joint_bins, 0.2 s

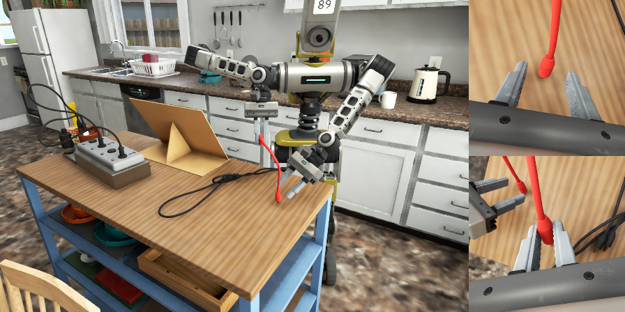R joints 132 58 -125 128 -94 69 68, 417 -225 1097, 39 0 -92, 0 -100 0, 17. L joints 107 -11 -146 75 -121 -9 85, 511 -150 955, 26 -67 -69, -81 -54 22, 49. Torso joints 480. Base. Camera 1384 -241 1471, -91 -7 -41, -6 100 -3

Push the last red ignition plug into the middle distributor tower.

128 128 128 128 128 128 128 0 118 122 127 112 99 124 158 113 128 128 128 128
